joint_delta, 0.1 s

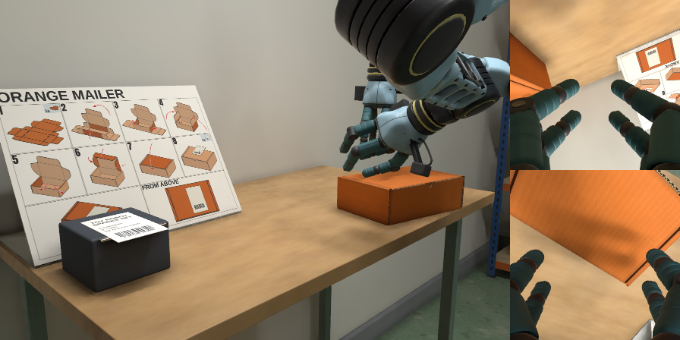R joints 37 2 -38 84 26 -110 -71, 489 -42 918, 2 2 -100, -38 93 2, 99, tips 19 -57 131, 19 58 131, -19 59 131, -19 -57 131. L joints 38 54 -91 134 -18 -79 -21, 415 147 916, 82 -2 -57, 25 91 33, 30, tips 18 23 131, 19 -23 131, -19 -23 132, -19 23 131. Torso joints 765. Base. Camera -28 841 1057, 70 -69 -19, -70 -71 -1

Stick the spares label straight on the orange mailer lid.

R495570505589571486335499t500500500i500500500m500498500r500500500 L523622476503446601456501t500500500i500500500m500500500r500500500 B500500500
